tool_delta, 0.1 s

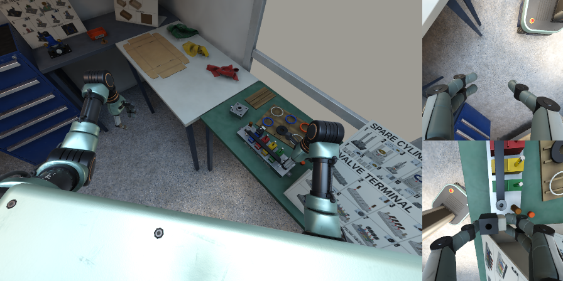R 320 644 271, -2 100 3, 79 0 61, 38, tips 0 -28 145, 12 28 146, -12 28 146. L -387 643 481, 1 100 0, -15 0 -99, 53, tips 0 36 145, 12 -34 146, -12 -35 146. Base. Camera 788, 0 86 50, 100 0 0

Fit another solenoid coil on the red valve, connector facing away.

R555525506499500500485t500513496i500490498m500489497 L500500500500500500501t500500500i500500500m500500500 B500500500
